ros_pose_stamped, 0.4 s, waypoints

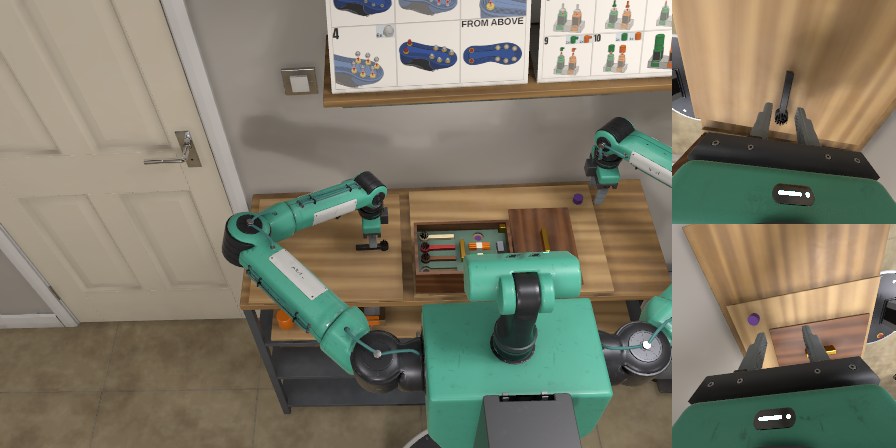R 633 -331 156, 0 0 -100, -100 2 0, 53. L 578 263 69, 0 0 -100, 100 2 0, 34. Base. Camera -534 214 1637, 59 8 -80, 1 -100 -9
right_pose: {position: {x: 0.6332, y: -0.3310, z: 0.1565}, orientation: {x: 0.700, y: -0.714, z: -0.002, w: 0.001}}
right_gripper: {position: 0.0529}
left_pose: {position: {x: 0.5784, y: 0.2626, z: 0.0685}, orientation: {x: -0.700, y: -0.714, z: 0.002, w: 0.000}}
left_gripper: {position: 0.0339}
base: {forward: 0.0000, left: 0.0000, turn_left: 0.000}

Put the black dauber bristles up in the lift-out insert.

right_pose: {position: {x: 0.6334, y: -0.3309, z: 0.1563}, orientation: {x: 0.701, y: -0.714, z: -0.002, w: 0.001}}
left_pose: {position: {x: 0.5786, y: 0.2622, z: 0.0348}, orientation: {x: -0.703, y: -0.711, z: 0.002, w: 0.001}}
